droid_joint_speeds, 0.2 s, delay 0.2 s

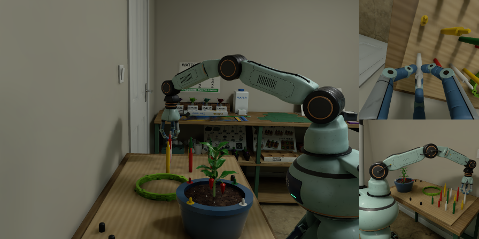R joints 36 59 49 6 66 -117, 535 -395 881, 0 1 -100, 18 98 1, 11, tips 0 -13 146, 11 6 146, -12 7 145. Torso joints 272. Base. Camera 458 1079 1257, 2 -98 -19, -100 -3 2

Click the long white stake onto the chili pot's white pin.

[0.03, -0.23, 0.10, 0.00, 0.13, -0.02, 1.00, 0.000, 0.000, 0.000, 0.000, 0.000, 0.000, 0.000, 0.000, 0.000, 0.000, 0.000, 0.000, 0.00]
